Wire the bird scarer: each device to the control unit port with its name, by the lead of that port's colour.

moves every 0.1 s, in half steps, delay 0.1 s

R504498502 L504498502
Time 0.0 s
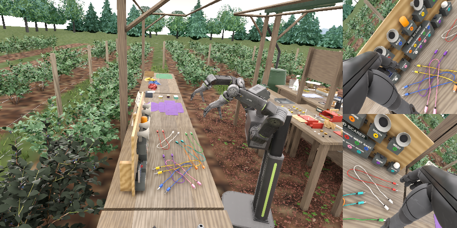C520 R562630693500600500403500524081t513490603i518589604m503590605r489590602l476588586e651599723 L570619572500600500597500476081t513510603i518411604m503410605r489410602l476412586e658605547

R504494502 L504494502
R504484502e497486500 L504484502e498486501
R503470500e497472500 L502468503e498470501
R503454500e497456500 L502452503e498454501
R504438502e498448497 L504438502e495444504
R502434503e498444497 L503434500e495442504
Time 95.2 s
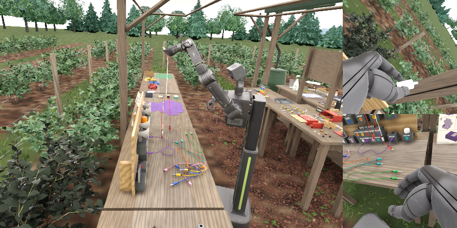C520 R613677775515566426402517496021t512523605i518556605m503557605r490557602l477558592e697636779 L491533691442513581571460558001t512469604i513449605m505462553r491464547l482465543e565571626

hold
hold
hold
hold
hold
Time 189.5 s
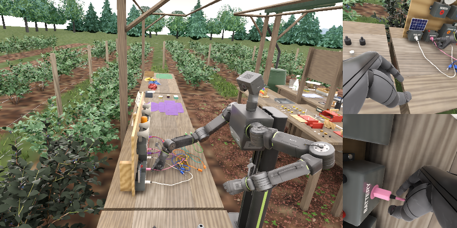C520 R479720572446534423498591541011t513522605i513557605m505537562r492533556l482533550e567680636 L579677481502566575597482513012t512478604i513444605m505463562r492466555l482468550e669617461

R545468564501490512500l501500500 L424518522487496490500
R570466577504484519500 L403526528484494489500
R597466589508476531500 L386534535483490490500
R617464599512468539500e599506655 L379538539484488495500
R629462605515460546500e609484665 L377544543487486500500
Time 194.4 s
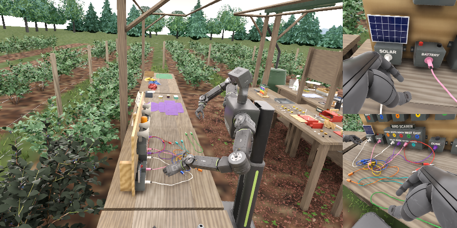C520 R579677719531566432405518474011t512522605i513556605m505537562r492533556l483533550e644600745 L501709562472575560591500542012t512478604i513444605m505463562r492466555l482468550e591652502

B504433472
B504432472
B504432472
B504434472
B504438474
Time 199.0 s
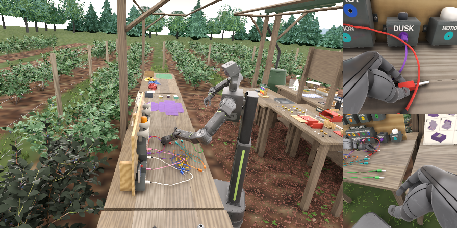C520 R608677802516566426402518494011t512522605i513556605m505537562r492533556l483533550e677600813 L496729690483575564597500526001t512470605i514451606m505463558r492466552l483467547e567674609

Lr500500498l500500498
hold
Lm500500498r500500498l500500498
hold
L500498497
L500484497m500500498r499499498l500499499
L500464497500500497500
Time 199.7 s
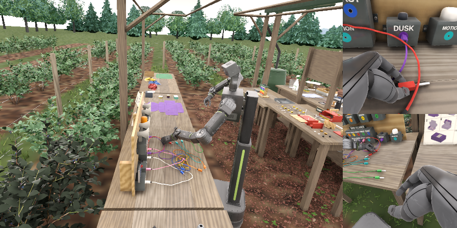C520 R608677802516566426402518494011t512522605i513556605m505537562r492533556l483533550e677600813 L496728690483575564597500526001t511470605i515451606m505463555r492466549l482466544e567674609

L502438499504500495500
L502414499505498494500
L503390498510498490500m500499499r500499499l500499499e479444468
L503370498513496488500e478434464
L505354494516494485500e478428464
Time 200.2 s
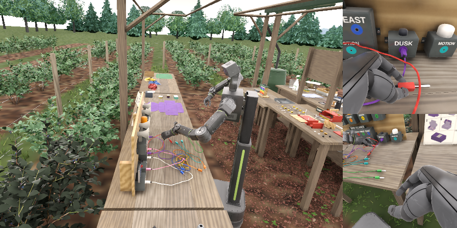C520 R608677802516566426402518494011t512522605i513556605m505537562r492533556l483533550e677600813 L496712690485573567596494528001t510470604i515451606m505462553r491465547l482465543e564666604

L505340494518494484500
L507332492520492483500
L508328491521492482500
L508326491522492483500
L507326490524492485500e488434484
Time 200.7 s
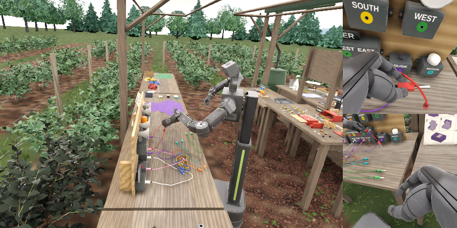C520 R608677802516566426402518494011t512522605i513556605m505537562r492533556l483533550e677600813 L497680689489565575593480532001t510470604i515451606m505462553r492465547l482465543e561652598

L506326488524490485500e488436487
L505328486524490485500
L505328486525490486500
L504330485525490486500
L504328482525490486500
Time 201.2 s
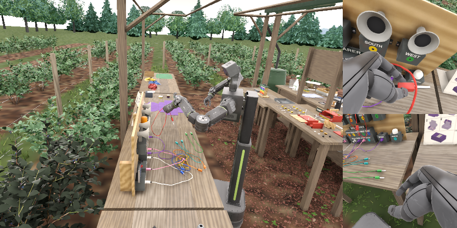C520 R608677802516566426402518494011t512522605i513556605m505537562r492533556l483533550e677600813 L497645687489553584588465534001t509470604i515451606m505462553r492465547l482465543e558641597

L506330481526490485500e484432505
Re498502501 L506330481528490487500e490412500
Re498500501 L506330478528490487500e499396496
L506330478529490488500e503400498
L508330477529490488500e505400504
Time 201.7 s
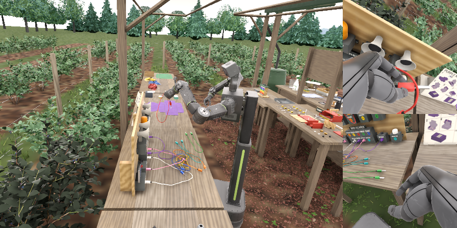C520 R608677802516566426402518494011t512522605i513556605m505537562r492533556l483533550e677600813 L498612684487539591581451532001t509470604i515451606m505462553r492465547l482465543e556624597

L506328478530492487500e509398508
L507326480530492487500e514394512
L507328482530492487500e516394518
L506328485532490489500e516398525
L506330485533490488500e518402531
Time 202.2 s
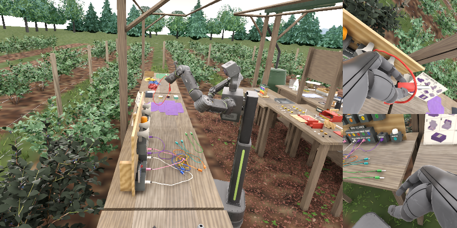C520 R608677802516566426402518494011t512522605i513556605m505537562r492533556l483533550e677600813 L498574681484519597574437525001t509470604i515451606m505462553r492465547l482465543e558604600

L506330488534490489500e522400539
L509330488534490489500e523402548
L510332490536488491500e527404552
L512344489532488493500e524414555
L513362490530490493500e521428554
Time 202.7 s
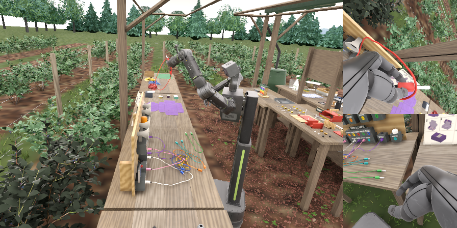C520 R608677802516566426402518494011t512522605i513556605m505537562r492533556l483533550e677600813 L499545679479500598568428515001t509470604i515451606m505462553r492465547l482465543e563585609

L513390490524492495500
L510420490518494497500
L507452492512496499500
L504476495
hold
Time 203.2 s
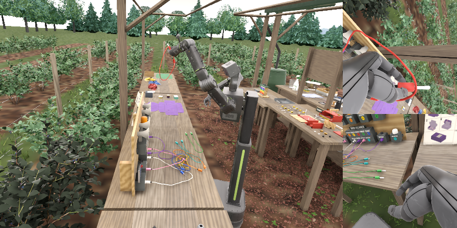C520 R608677802516566426402518494011t512522605i513556605m505537562r492533556l483533550e677600813 L500529678475490596565425509001t509470604i515451606m505462553r492465547l482465543e565577616

hold
hold
hold
hold
hold
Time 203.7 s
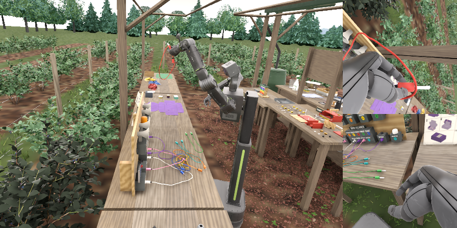C520 R608677802516566426402518494011t512522605i513556605m505537562r492533556l483533550e677600813 L500528678475489596565425509001t509470604i515451606m505462553r492465547l482465543e565577616

L504498495
hold
hold
hold
hold
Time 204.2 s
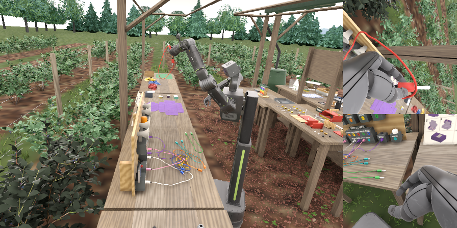C520 R608677802516566426402518494011t512522605i513556605m505537562r492533556l483533550e677600813 L500528678475489596565425509001t509470604i515451606m505462553r492465547l482465543e565577616

hold
hold
hold
hold
L500510487503500500500
L496522475504498499500
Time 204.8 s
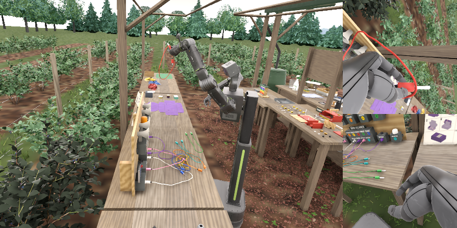C520 R608677802516566426402518494011t512522605i513556605m505537562r492533556l483533550e677600813 L500528678475489596565425509001t509470604i515451606m505462553r492465547l482465543e565577616

L495540456506496498500
L492556443508496497500
L492572426510496497500
L495584414512494496500
L498594401512492496500
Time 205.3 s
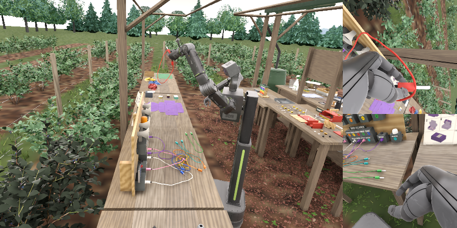C520 R608677802516566426402518494011t512522605i513556605m505537562r492533556l483533550e677600813 L499538669472485595564424507001t509470604i515451606m505462553r492465547l482465543e565588603

L502600393512490496500e541592404
L509602388511488494500
L515602384509488496500
L523600380508486497500
L526598378505484496500
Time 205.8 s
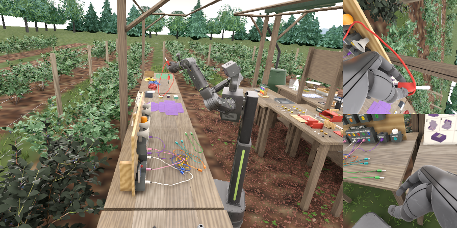C520 R608677802516566426402518494011t512522605i513556605m505537562r492533556l483533550e677600813 L499557647464478591562421505001t509470604i515451606m505462553r492465547l482465543e575607585

L533592378505482496500
L537584377502482496500
L543578375500480497500
L547574372498480497500
L551572372498478497500
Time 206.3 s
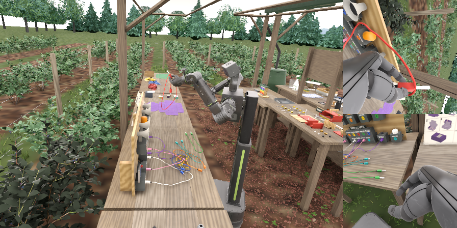C520 R608677802516566426402518494011t512522605i513556605m505537562r492533556l483533550e677600813 L505575622453476585559420511001t509470604i515451606m505462553r492465547l482465543e590624575

L554568369495476496500e570572483
L556568368494474495500e570564487
L554568369490474493500e577548490
L548574374487476490500e584532492
L543578378484476489500e588516494
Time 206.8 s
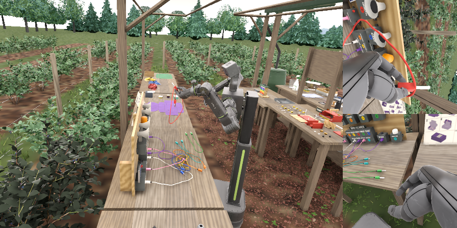C520 R608677802516566426402518494011t512522605i513556605m505537562r492533556l483533550e677600813 L514589596439481577554419523001t509470604i515451606m505462553r492465547l482465543e605636572

L538584381480478487500e596494495
L535588381478478487500e599480498
L532592383476480485500e586474501
L531592384474480485500e574474505
L529594386472482483500e556478505
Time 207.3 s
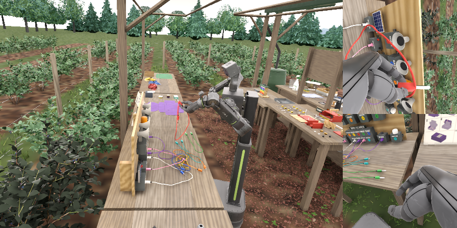C520 R608677802516566426402518494011t512522605i513556605m505537562r492533556l483533550e677600813 L521607572427496568542419541001t509470604i515451606m505462553r492465547l482465543e623634571

L529596386472482483500e541486504
L529598386472484483500e528496504
L529598388472484483500e517502502
L529600388471486482500
L530600390470486483500
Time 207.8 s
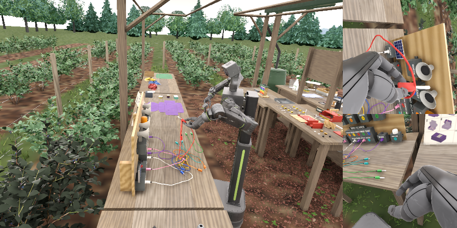C520 R608677802516566426402518494011t512522605i513556605m505537562r492533556l483533550e677600813 L526627549421516559528425559001t509470604i515451606m505462553r492465547l482465543e629633572

L529592398472488483500
L525582411474488485500
L522568426478490487500
L519556438482492489500
L514542455486494491500
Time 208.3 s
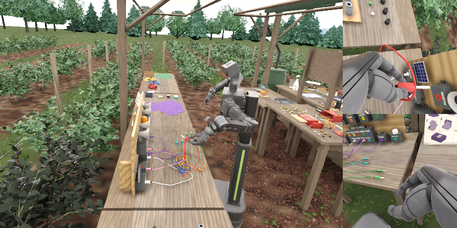C520 R608677802516566426402518494011t512522605i513556605m505537562r492533556l483533550e677600813 L532645529419535548516435574001t509470604i515451606m505462553r492465547l482465543e629633572

L510528470
L505516484
L504506492496498498500
hold
hold
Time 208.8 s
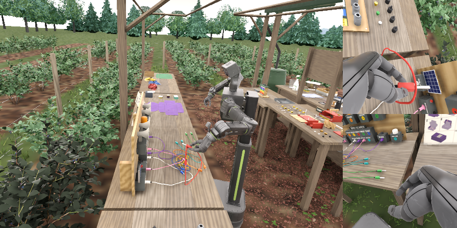C520 R608677802516566426402518494011t512522605i513556605m505537562r492533556l483533550e677600813 L533649525419539545513438577001t509470604i515451606m505462553r492465547l482465543e628633572

Lt507478491r500499500
hold
hold
hold
L500500503
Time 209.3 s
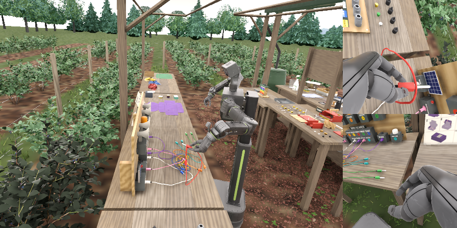C520 R608677802516566426402518494011t512522605i513556605m505537562r492533556l483533550e677600813 L533649525419540544512438578001t510470604i515451606m505462553r492464547l482465543e628633572

L498498504
hold
hold
hold
L510510500
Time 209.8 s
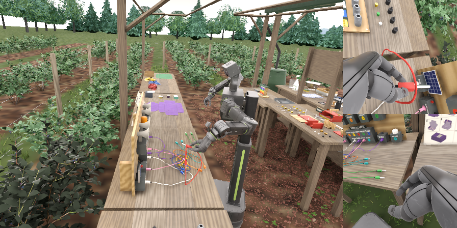C520 R608677802516566426402518494011t512522605i513556605m505537562r492533556l483533550e677600813 L533649525419540544512438578001t510470604i515451606m505462553r492464547l482465543e628633572

L520522497499498498500
L536540491498498497500
L547554490495498496500
L557568490495500496500
L564582492494500495500
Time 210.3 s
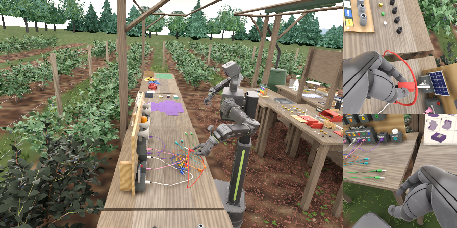C520 R608677802516566426402518494011t512522605i513556605m505537562r492533556l483533550e677600813 L539657524420542543510439579001t510470604i515451606m505462553r492464547l482465543e634636574

L562590503491498492500
L555596516488498487500
L544594535484498479500e550510520
L530592550483498470500
L519580558482498463500
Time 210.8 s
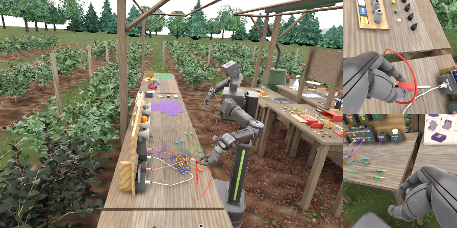C520 R608676802516566426402518494011t512522605i513556605m505537562r492533556l483533550e677600813 L550678528425555537502447584001t510470604i515451606m505462553r492464547l482465543e643639577

L511570562483500458500
L509556558484500455500
L508544554485502454500
L510536547487502452500t505478491
L513528540488504451500
